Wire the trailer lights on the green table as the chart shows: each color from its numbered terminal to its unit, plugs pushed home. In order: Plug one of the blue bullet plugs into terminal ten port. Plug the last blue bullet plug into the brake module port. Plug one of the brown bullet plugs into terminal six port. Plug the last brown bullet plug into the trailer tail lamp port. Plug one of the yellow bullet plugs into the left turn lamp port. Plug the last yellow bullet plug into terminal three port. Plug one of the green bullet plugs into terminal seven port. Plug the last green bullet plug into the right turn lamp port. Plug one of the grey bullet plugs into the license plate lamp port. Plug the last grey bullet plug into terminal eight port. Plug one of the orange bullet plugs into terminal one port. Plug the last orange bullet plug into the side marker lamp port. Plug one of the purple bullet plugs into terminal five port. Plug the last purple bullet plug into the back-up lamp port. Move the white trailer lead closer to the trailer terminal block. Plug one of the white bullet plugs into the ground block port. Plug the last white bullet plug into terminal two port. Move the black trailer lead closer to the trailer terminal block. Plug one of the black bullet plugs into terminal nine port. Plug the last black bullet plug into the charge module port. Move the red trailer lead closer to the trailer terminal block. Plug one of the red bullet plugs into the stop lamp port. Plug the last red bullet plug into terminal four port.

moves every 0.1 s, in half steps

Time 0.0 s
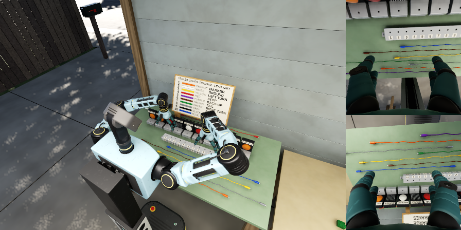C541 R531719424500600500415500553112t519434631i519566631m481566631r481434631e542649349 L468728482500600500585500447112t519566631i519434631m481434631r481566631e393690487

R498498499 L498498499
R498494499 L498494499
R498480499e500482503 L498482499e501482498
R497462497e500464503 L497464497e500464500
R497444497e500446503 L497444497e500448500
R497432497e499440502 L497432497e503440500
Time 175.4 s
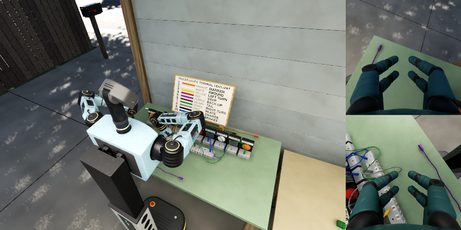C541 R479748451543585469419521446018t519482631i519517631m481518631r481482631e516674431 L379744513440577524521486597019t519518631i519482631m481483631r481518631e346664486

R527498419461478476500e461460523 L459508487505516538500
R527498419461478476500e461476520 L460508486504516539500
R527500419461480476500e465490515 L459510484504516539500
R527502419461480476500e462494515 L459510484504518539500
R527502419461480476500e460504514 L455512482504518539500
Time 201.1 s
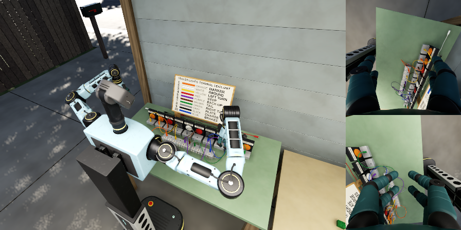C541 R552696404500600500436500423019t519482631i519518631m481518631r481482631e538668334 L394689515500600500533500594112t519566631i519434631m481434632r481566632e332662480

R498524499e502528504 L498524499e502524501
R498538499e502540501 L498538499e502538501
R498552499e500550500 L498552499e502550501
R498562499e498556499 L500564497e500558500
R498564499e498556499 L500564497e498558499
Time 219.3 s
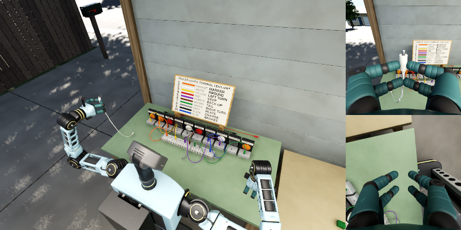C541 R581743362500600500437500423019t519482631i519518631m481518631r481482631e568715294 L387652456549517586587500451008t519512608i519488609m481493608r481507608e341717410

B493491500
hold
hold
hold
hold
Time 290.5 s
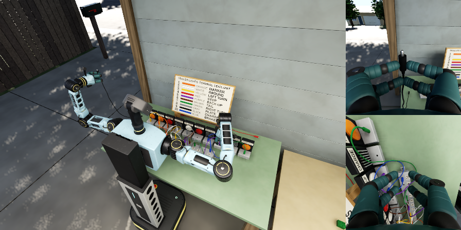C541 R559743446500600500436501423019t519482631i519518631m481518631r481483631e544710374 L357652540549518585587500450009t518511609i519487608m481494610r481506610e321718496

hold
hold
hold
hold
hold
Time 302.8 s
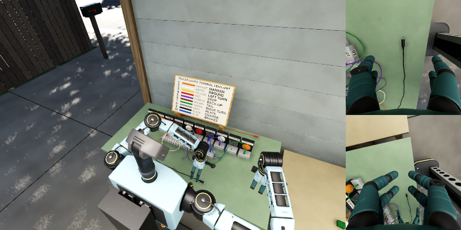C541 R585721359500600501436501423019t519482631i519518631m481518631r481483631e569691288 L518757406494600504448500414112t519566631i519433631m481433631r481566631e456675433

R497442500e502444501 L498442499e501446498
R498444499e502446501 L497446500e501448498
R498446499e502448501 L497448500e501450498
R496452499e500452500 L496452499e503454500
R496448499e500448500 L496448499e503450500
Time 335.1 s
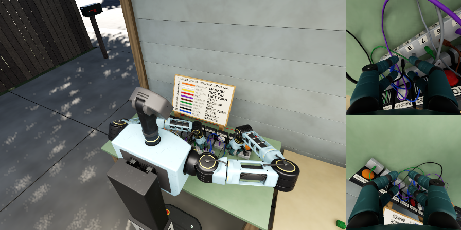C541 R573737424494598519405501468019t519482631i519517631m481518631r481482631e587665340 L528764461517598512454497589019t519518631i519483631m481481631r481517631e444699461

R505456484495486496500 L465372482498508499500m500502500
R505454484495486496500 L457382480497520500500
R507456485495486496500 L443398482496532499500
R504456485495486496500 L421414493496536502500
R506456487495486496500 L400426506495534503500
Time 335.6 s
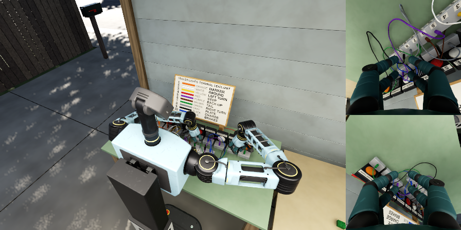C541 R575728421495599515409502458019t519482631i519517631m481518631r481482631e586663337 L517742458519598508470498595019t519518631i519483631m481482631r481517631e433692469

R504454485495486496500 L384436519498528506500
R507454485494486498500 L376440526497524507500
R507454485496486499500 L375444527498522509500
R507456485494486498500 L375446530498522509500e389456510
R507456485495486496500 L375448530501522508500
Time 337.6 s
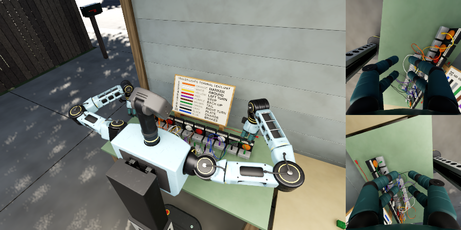C541 R582692409499600502433501425019t519482631i519517631m481518631r481482631e585657334 L418700484503600500527499596019t519518631i519483631m481482631r481517631e355660441

R504470488497490497500 L413464522499514507500
R503476490497492497500 L432472517501510506500
R502486494 L458482510
R501492496
L493496499
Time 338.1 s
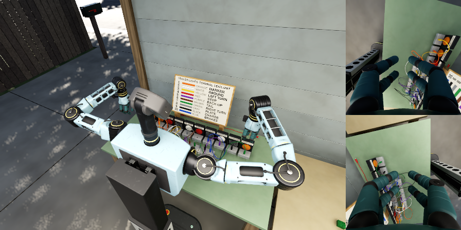C541 R583688408500600500437500423019t519482631i519517631m481518631r481482631e585656335 L407695487501600500532499595019t519518631i519483631m481482631r481517631e353658435

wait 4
R500500497
hold
hold
Rt500498501i500503501m500502501r500498501
Rt500486504i500514504m500514504r500486504
Rt500470504i500532504m500531504r500469504
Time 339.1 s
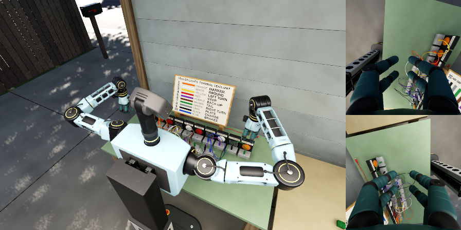C541 R583688408500600500437500423032t519475634i519524634m481524633r481476633e585656335 L407695487501600500532499595019t519518631i519483631m481482631r481517631e353658435

Rt500459500i500542500m500542500r500458500
Rt500465496i500537496m500537496r500463496
hold
Rr500488497
Rm500505499
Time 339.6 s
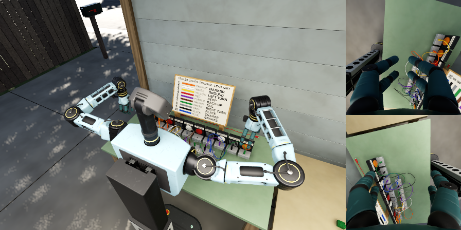C541 R583688408500600500437500423112t519435631i519565631m481565631r481435631e585656335 L407695487501600500532499595019t519518631i519483631m481482631r481517631e353658435

hold
R500502497t500499500i500501500 L500502497e502512507
R500510497e500506500 L500510497e503520505
R500522497e500520500 L500522497e502530504
R498536499e500534500 L500536497e500538503
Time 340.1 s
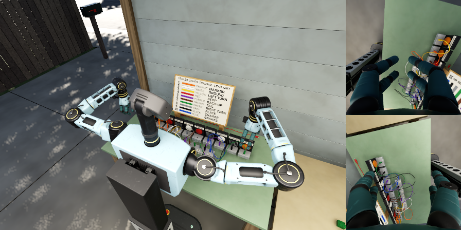C541 R583690408500600500437500423112t519434631i519566631m481566631r481434631e585657335 L407698487501600500533499595019t519518631i519483631m481482631r481517631e353660436

R500550497e500544500 L500548497e500542500
R500556497e500548497 L500556497e500544500
R500552497e498548499 L500552497e500544500
R500552497e500550500 L498552499e500548500
R498552499e500552500 L498550499e502550501
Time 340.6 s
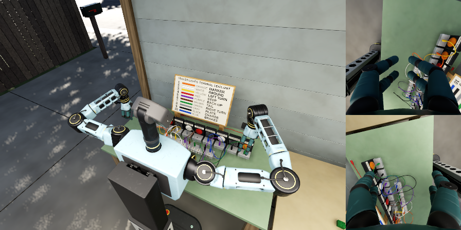C541 R583701408500600500437500423112t519434631i519566631m481566631r481434631e585667334 L407709487500600500532500595019t519518631i519483631m481482631r481517631e353669435

R498554499e500554500 L498554499e502554501
R498554499e500556500 L500554497e502556501
R500558497e500558500 L500558497e502560501
R500558497e500560500 L500558497e500560503
R500554497e502558501 L500554497e500558503
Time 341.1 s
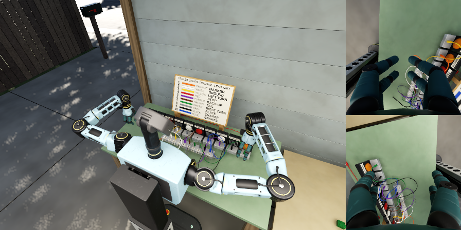C541 R583713408500600500437500423112t519434631i519566631m481566631r481434631e585678334 L407720487501600500532499595019t519518631i519483631m481482631r481517631e353681435

R498546499e502550501 L500548497e503552503
R498546499e500548500 L498546499e502548501
R500550497e500550500 L498552499e502552501
R500556497e500554500 L497556497e502554501
R500554497e500554500 L500552497e500554503
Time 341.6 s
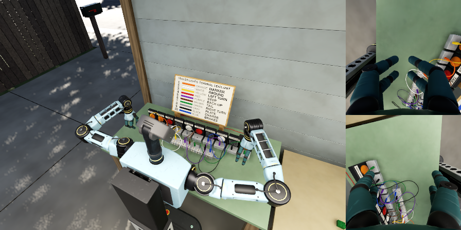C541 R583724408500600500437500423112t519434631i519566631m481566631r481434631e585689334 L407731487500600500532500595019t519518631i519483631m481482631r481517631e352692435

R498550499e500550500 L500548497e500550503
R498544499e500546500 L500544497e500548503
R500542497e500544500 L498544499e503546503
R500542497e500546503 L498542499e502548504
R500536497e500546503 L498536499e502548504
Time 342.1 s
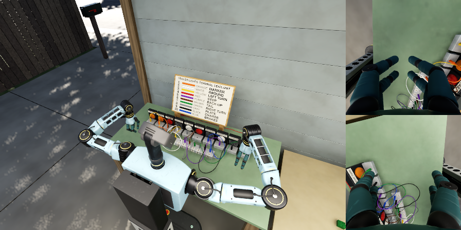C541 R583733408500600500437500423112t519434631i519566631m481566631r481434631e585699334 L407741487500600500532500595019t519518631i519483631m481482631r481517631e352702435

R498526499e500536503 L500526497e502538504
hold
hold
hold
hold
B502500500
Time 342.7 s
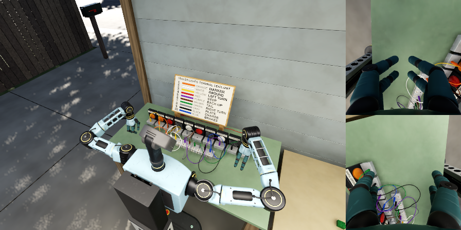C541 R583735408500600500437500423112t519434631i519566631m481566631r481434631e585703335 L407743487501600500532499595019t519518631i519483631m481482631r481517631e353707436

B509498500
B521495500
B534491500
B545489500
B552487500
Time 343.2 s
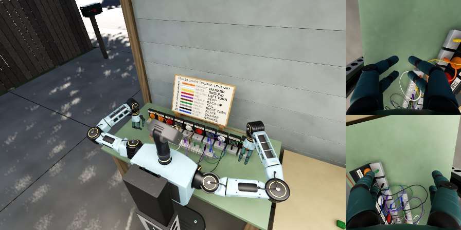C541 R593735419500600501437501423112t519434631i519566631m481566631r481434631e594703344 L417743498501600501532499595019t519518631i519483631m481482631r481517631e361707445

B557486500
B559486500
B557487500
B552488500
B544489500
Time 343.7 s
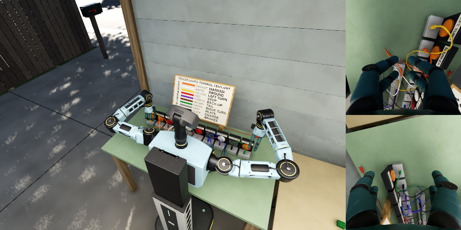C541 R614736441500600500437500423112t519434631i519566631m481566631r481434631e613703366 L437743520500600500532500595019t519518631i519483631m481482631r481517631e381707467

L497498495500500500500 B534491500
B521495500
B509498500
L494498495
hold
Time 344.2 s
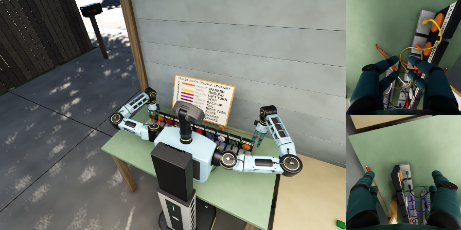C541 R618735446500600501437501423112t519434631i519566631m481566631r481434631e620703373 L442743525500600500532500595019t519518631i519483631m481482631r481517631e388706474

hold
hold
hold
hold
hold
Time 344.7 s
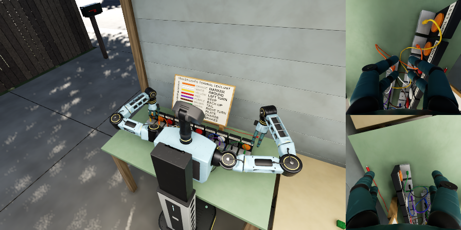C541 R619735446500600500437500423112t519434631i519566631m481566631r481434631e620703373 L442743525500600500532500595019t519518631i519483631m481482631r481517631e388707474

R508500519500498500500t500508500i500493500m500492500r500507500
R519504546502496501500t500513500i500488500m500488500r500512500
R531510579500492503500t500512500i500488500
R537512600503490503500t500512500i500489500m500490500r500510500
R541512611503488503500t500512498i500489500m500489500r500511500
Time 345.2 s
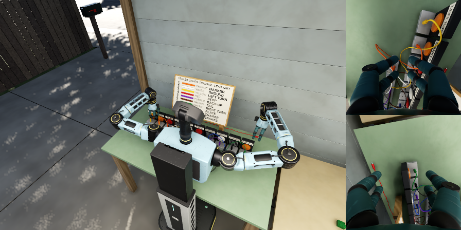C541 R624737459498600500440499420086t519450631i519552631m481553632r481447632e622700383 L443743525500600500532500595019t519518631i519483631m481482631r481517631e388707474

R543510615506488502500t500512493i500489497m500489499r500511499
R542512617506488502500t500513487i500489492m500490495r500511495
R542514617506488502500t500516483i500487486m500489488r500511488e480484613
R543524615506488502500t500513486i500484483m500484482r500516482
R541534611506490502500t500510490i500487486m500486484r500514484
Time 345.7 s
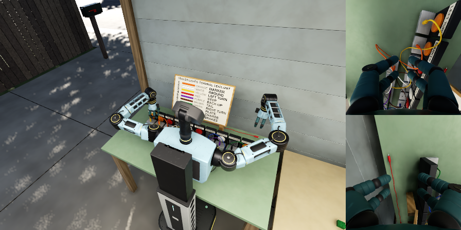C541 R633740483494600501447498415044t519472613i519532617m481534619r481466619e619697406 L442743525500600500532500595019t519518631i519483631m481482631r481517631e388707474

R537556597506490499500t500508495i500490490m500489488r500511488
R530578581506492499500t500508498i500492494m500491493r500509493
R521600553t500503499i500492497m500492496r500508496
R511614527t500502499i500499500m500499500r500501500
R506614508t500504498i500498498m500497498r500503498
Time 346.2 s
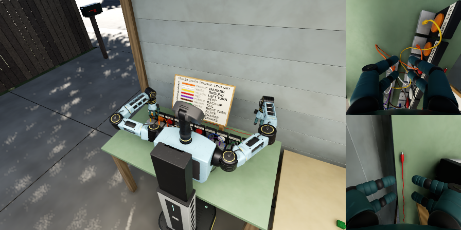C541 R637758497493600503451499413027t519479609i519522610m481523610r481477610e614703423 L442743525500600500532500595019t519518631i519483631m481482631r481517631e388707474

R503606500t500501499i500498498r500502498
R501588498t500502499i500494497m500494497r500506497
R500568497t500503498i500492496m500492496r500508496
R500540497i500493497
R500520497t500500501i500500501m500500501r500500501
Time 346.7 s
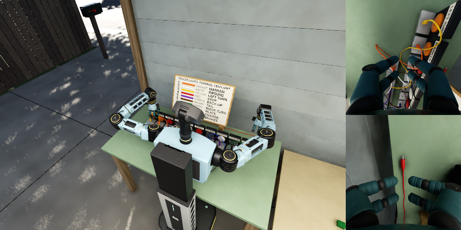C541 R638774497494600504451500413015t519484607i519515606m481516606r481484606e614711423 L442743525500600500532500595019t519518631i519483631m481482631r481517631e388707474

Rt500498503i500503503
Rt500497502
hold
Rm500501501r500499501
R500506497
R498522499500498500500
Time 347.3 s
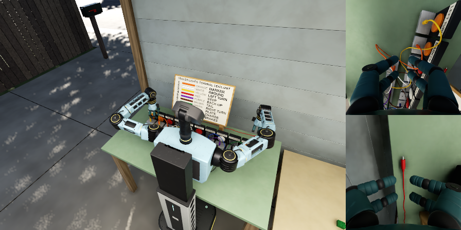C541 R638775497494600504451500413022t519481609i519519609m481519609r481481609e614711423 L442743525500600500532500595019t519518631i519483631m481482631r481517631e388707474

R498542499
R498560499
R498568499500498500500
R498570499
R498560499500498500500
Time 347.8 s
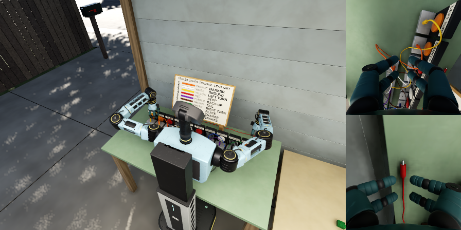C541 R638787497494600503452500412022t519481609i519519609m481519609r481481609e613716425 L442743525500600500532500595019t519518631i519483631m481482631r481517631e388707474

R498548499
R500536497
R500524497
R500516497
hold
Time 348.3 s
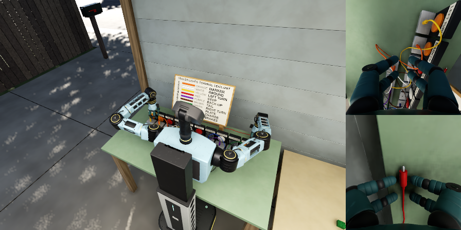C541 R638793497494600503453500412021t519481609i519518609m481519609r481481609e612720427 L442743525500600500532500595019t519518631i519483631m481482631r481517631e388707474

hold
hold
Rt500504501i500496501m500495500r500505500
hold
Rt500504501i500496501m500495500r500505500
Rt500505500i500495500m500495500r500505500
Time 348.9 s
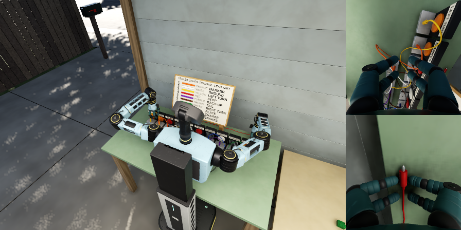C541 R637793497494600503453500412014t519484609i519515609m481515609r481485609e612720427 L442743525500600500532500595019t519518631i519483631m481482631r481517631e388707474

Rt500505500i500495500m500495500r500505500
Rt500505500m500495500r500505500
Rt500499501i500501501m500495500r500505500
Rm500495500r500505500
Rt500498500i500501500m500495500r500505500
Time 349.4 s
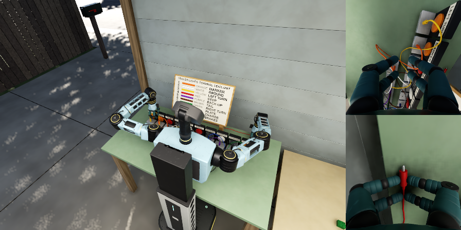C541 R637793497494600503453500412009t519487609i519513609m481508609r481492609e612720427 L442743525500600500532500595019t519518631i519483631m481482631r481517631e388707474

Rt500501500i500498500m500499499r500501499
Rt500503499i500496498m500497497r500503497
hold
Rt500503499i500496498
hold
hold
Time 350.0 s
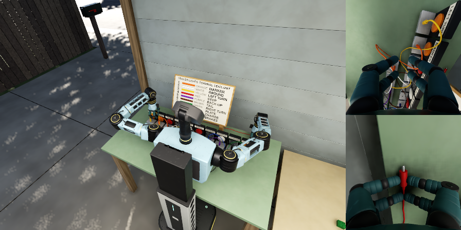C541 R637794497494600503453500412008t519488608i519512608m481507609r481493609e612720427 L442743525500600500532500595019t519518631i519483631m481482631r481517631e388707474

hold
R500498497
R500494497
R500486497
R500476497
R501456496500498497500
R503434493499496494500
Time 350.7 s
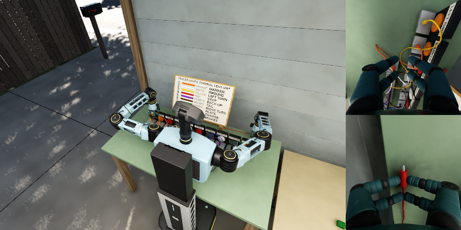C541 R638789497495600503453500412008t519488609i519512609m481507609r481493609e612719426 L442743525500600500532500595019t519518631i519483631m481482631r481517631e388707474

R513408487495490483500
R524388483492482475500
R530378478491476467500e510428485
R535378477488472464500e504430485
R534380474487472461500
